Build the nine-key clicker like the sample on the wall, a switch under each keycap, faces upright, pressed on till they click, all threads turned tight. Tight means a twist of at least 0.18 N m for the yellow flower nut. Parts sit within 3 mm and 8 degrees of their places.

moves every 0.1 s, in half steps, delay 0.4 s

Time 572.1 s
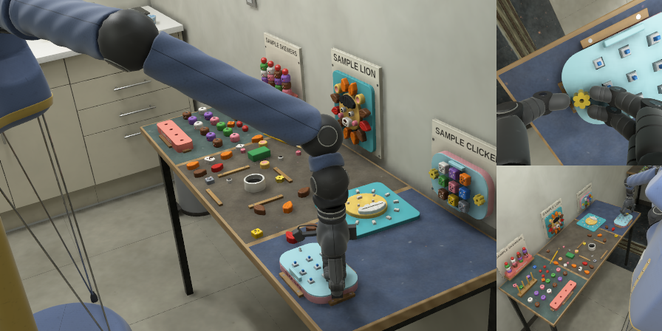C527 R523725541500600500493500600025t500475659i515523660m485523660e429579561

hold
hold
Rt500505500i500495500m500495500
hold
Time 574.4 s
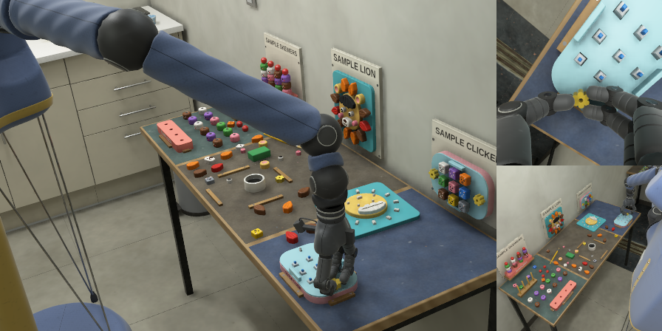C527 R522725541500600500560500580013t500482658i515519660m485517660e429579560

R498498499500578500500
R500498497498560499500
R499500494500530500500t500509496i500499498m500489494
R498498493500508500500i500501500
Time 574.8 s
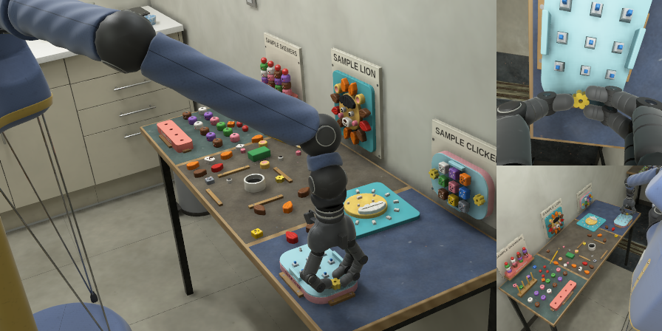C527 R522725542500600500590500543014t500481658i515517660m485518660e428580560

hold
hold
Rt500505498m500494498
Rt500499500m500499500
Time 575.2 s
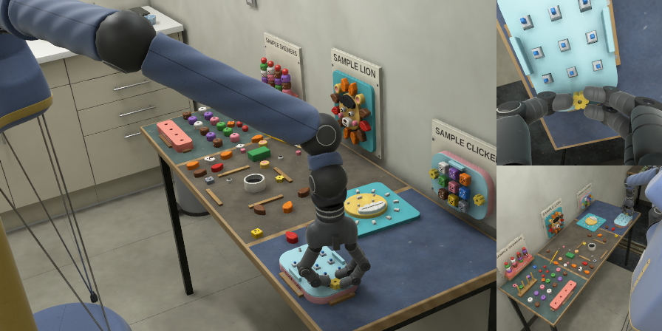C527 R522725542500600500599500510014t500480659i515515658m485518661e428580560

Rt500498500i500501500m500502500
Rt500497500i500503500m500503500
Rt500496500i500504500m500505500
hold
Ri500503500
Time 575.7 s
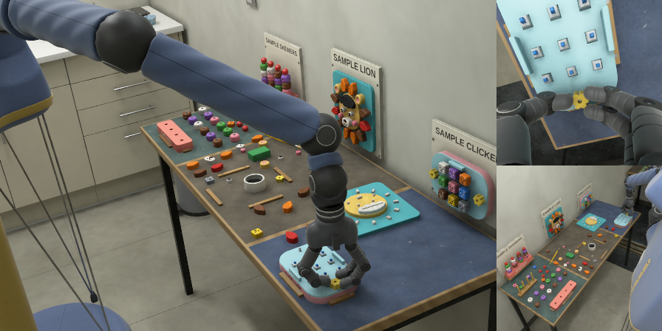C527 R523725542500600500600500510015t500479659i515515658m485518661e428580560

hold
Ri500502500
R496496502i500502501
R496490502t500501500i500502501
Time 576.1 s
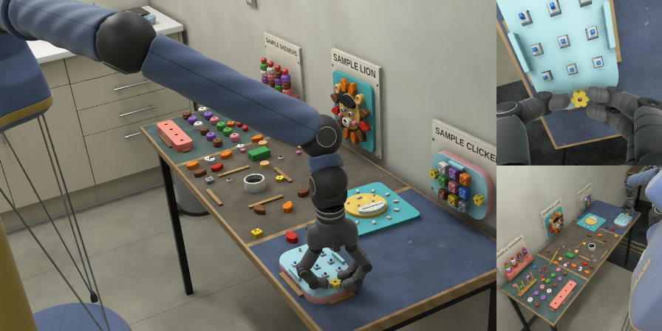C527 R522725541500600500599500510023t500475659i515519659m485523661e428580560

R496480502t500501500
R496468499
R497460500
R494458511500496500500e500506497
R492462529500488500500
R486470558500476500500
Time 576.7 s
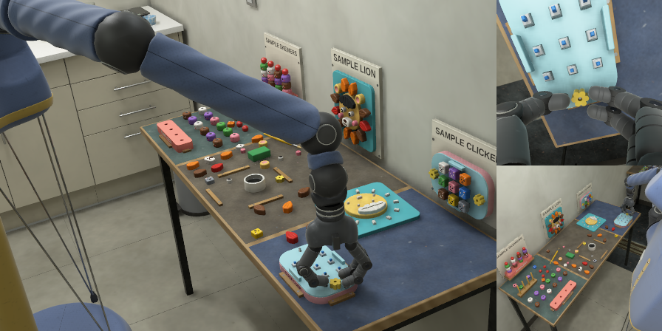C527 R522723541500600500599500511025t500475659i515522659m485523661e426579558

R478486593502460501500
R475496616502450501500
R474498624500446500500
R474498621500446500500e512502510
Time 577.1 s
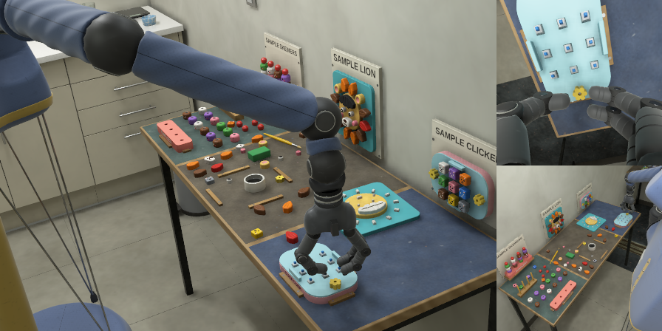C527 R522715544500600500599500515025t500476659i515522659m485523661e422579555

R474498621502446501500e519504515
R474496621502446501500e526506519
R474496621502446501500e531506522
R476496622502446501500e533504526
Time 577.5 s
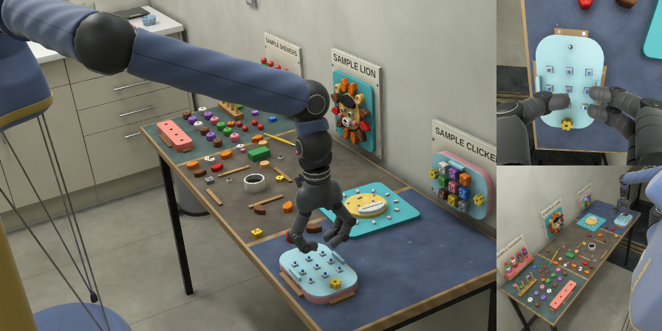C527 R518714567501600500588500548025t500476659i515522659m485523661e420577553

R475498619502448501500
R474498618502448501500
R475496619502446501500
R475496619502446501500
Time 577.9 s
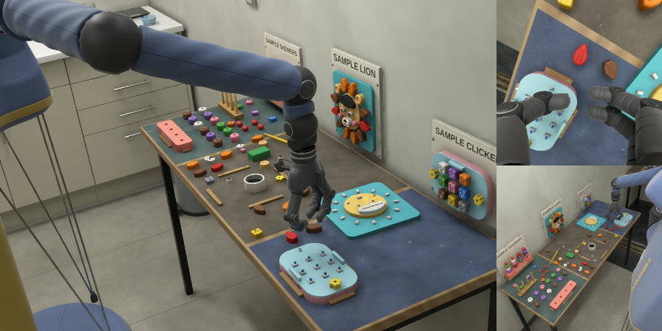C527 R512714597501600499556500583025t500475659i515522659m485523661e424578556

R475496619502448501500
R475496619500448500500
R475496619500448500500
R474496621502446501500
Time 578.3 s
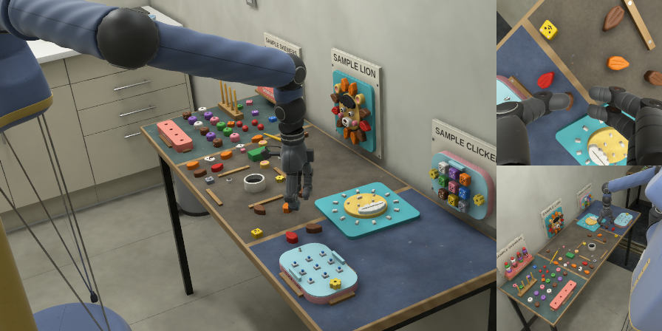C527 R507714624500600500518500598025t500476659i515522659m485523661e432579564

R474496621502446501500
R476496615500448500500e553506568
R476498612500450500500e552502573
R483502591502460501500
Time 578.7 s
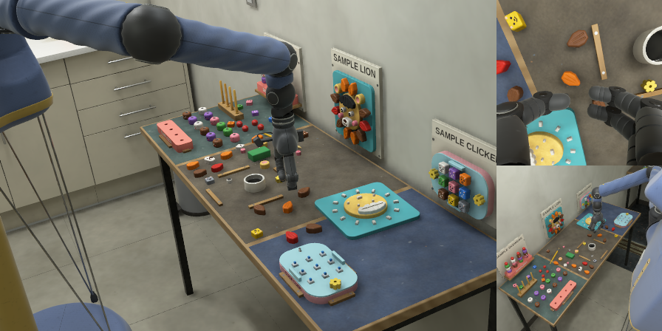C527 R502714650500600499478501597025t500476659i515522659m485523661e443581575

R486514558502474501500
R490516528500486500500
R494506511
hold
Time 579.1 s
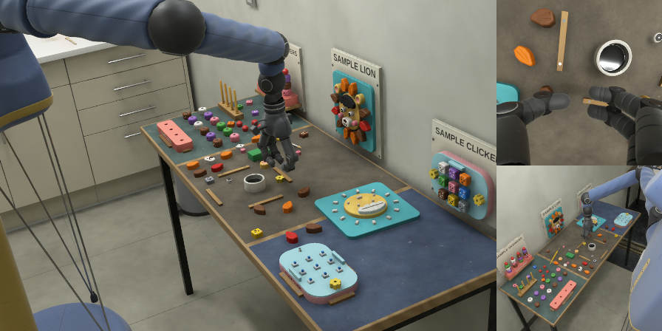C527 R498714673500600499446501584025t500476659i515522659m485523661e451582587

hold
hold
R511494493501518486500t500498500i500502500m500501499
R523494485501536473500
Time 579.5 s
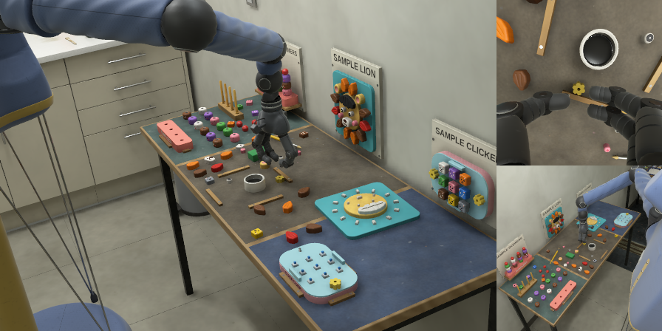C527 R496717681500600499435500576025t500476659i515522659m485523661e455583594

R522494479498542470500t500499500
R521496484496538473500m500501500
R512512492495522483500
R503530497498508493500
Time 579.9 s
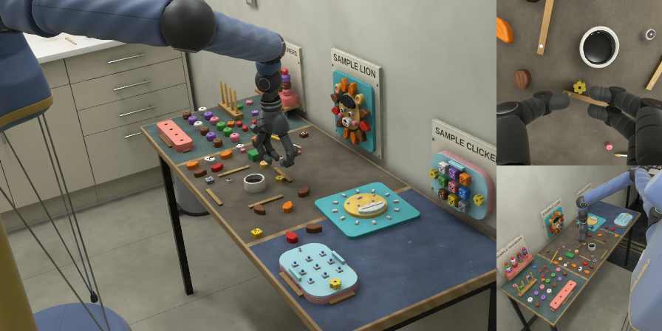C527 R498717681504600499439503579025t500475659i515523660m485523660e454583592

R498536499
R497532497
R496522499
R496514499
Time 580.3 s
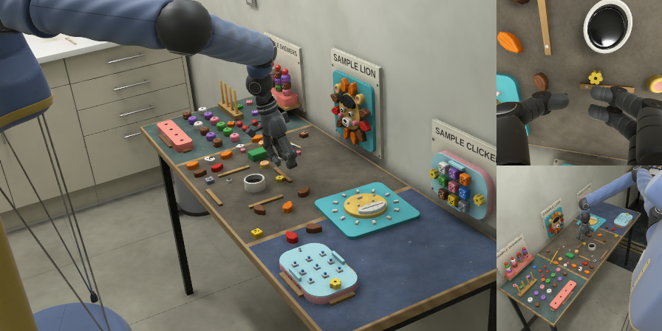C527 R503719677521598494463514592028t500474659i515524660m485524660e454585591

R497510500
R497508500
hold
Ri500501502
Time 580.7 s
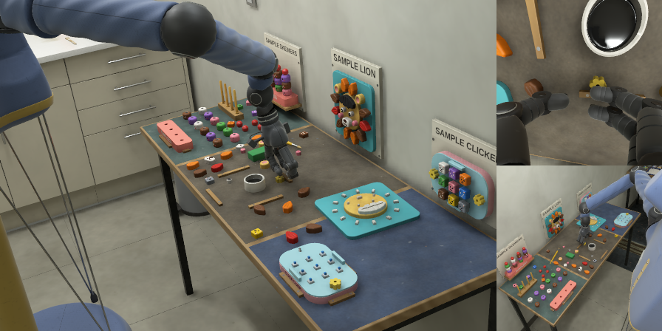C527 R503726677521597494464514592028t500474659i515524660m485524660e455586593

Ri500502502
hold
Ri500502503
R493500502i500503503
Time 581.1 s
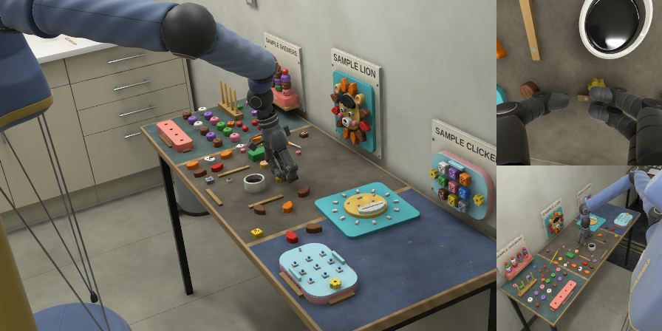C527 R503727677521598494464513592027t500474659i515523659m485524660e455587593

R488502506
R480502512i500504503e507498511
R473502517
R470500522i500505504
R466502519i500506504
R468502520
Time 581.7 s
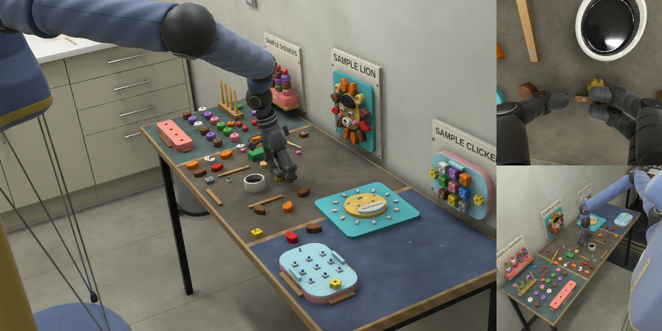C527 R502727678521598494464513592027t500474659i515522659m485524660e455587594

R469502519i500507504
R476502514
R482502509i500508504
Ri500508505
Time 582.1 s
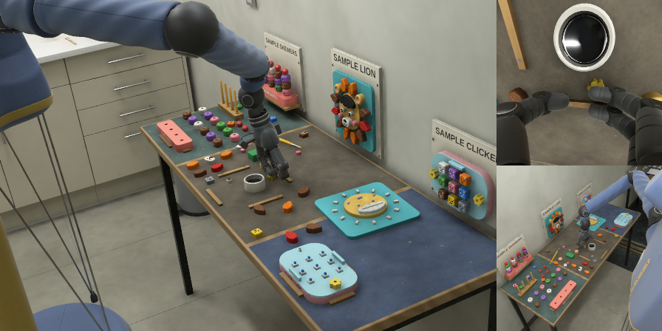C527 R495727683521598494464513592027t500474659i515522659m485524660e457587596

hold
R497502500
Ri500507505
R497500500
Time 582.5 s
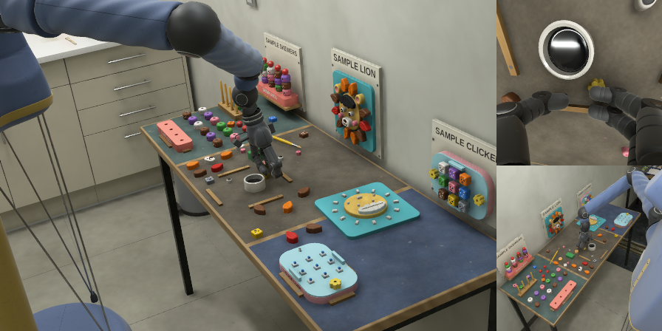C527 R492727685521598494464513592027t500474659i515523659m485524660e457587597

R496492502
R496478502i500507504
R497462500
R496450502500494500500i500498498
R485448509501466511500i500495497
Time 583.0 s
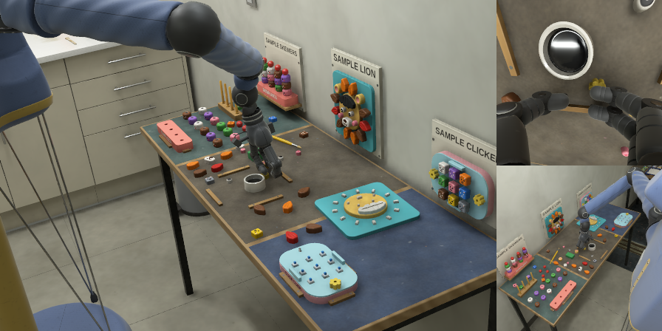C527 R492727685521598494464513592028t500474659i515525661m485524660e457587597

R477450515502436523500i500495497
R476474520500424528500e500490497
R476506520496424527500e519494531
R485514516498448519500e516504528
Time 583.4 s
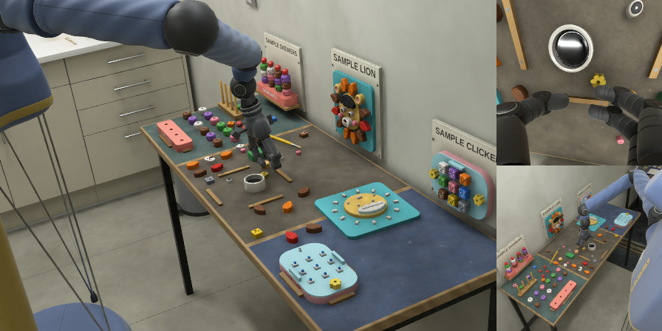C527 R490718686518598497453512588029t500474658i515528662m485524660e455585593

R493504505499480507500e505502509
hold
hold
hold
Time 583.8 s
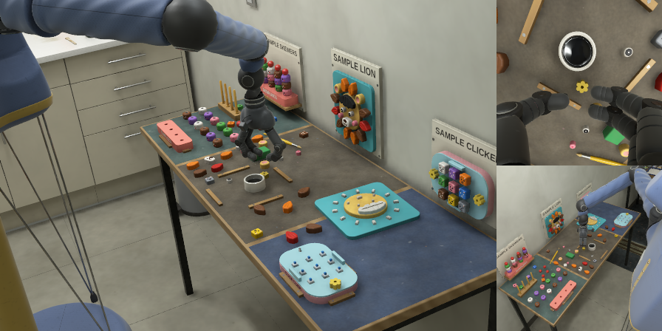C527 R486716689501600501415500553028t500474659i515525661m485524660e456583596

hold
hold
R499498502
hold
